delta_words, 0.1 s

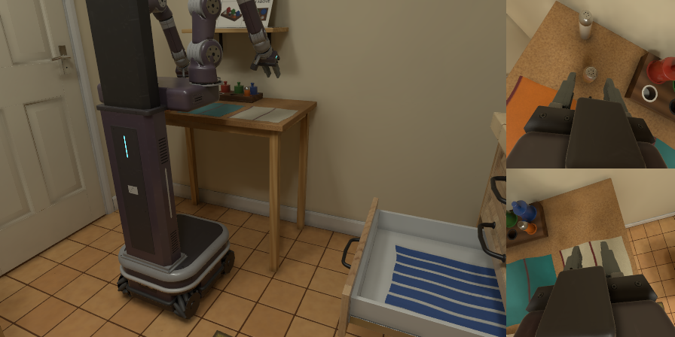R 90 213 1645, 32 77 56, 86 1 -50, 38. L -354 298 1971, 9 76 64, 99 -1 -14, 54. Base. Camera 1167, -1 38 92, 100 2 0

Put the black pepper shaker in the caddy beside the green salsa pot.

R right 0 L right 1 down 10 away 9 B500500500
